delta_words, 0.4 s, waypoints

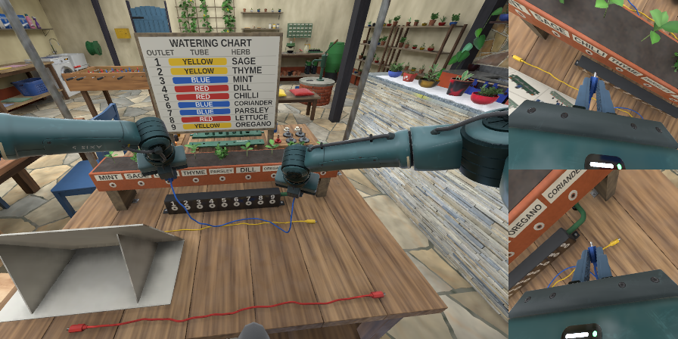R 136 424 474, 20 86 47, 92 -1 -38, 13. L -254 363 480, -20 86 47, 93 1 37, 13. Base. Head 0 35. Camera 581, 0 58 82, 100 0 0

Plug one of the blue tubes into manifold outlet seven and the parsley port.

R left 110 up 10 near 30 ccw 21 close 13 L right 6 cw 13 close 13 B500500500 E495498
